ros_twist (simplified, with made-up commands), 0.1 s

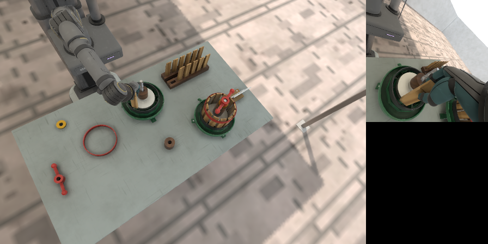R 520 74 971, 0 0 -100, -50 87 0, 7, tips 12 28 104, 20 47 106, 5 48 105. Base. Camera 953 -88 1775, -25 32 -92, 56 82 13

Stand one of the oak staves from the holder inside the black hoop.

twist: {linear: {x: 0.003, y: 0.002, z: -0.090}, angular: {x: 0.03, y: 0.14, z: -0.05}}
gripper: {position: 0.000}
thumb: {thumb_x: 0.000, thumb_y: 0.000, thumb_z: 0.000}
index: {index_x: 0.000, index_y: 0.000, index_z: 0.000}
middle: {middle_x: 0.000, middle_y: 0.000, middle_z: 0.000}
cmd_vel: {linear: {x: 0.000, y: 0.000}, angular: {z: 0.00}}
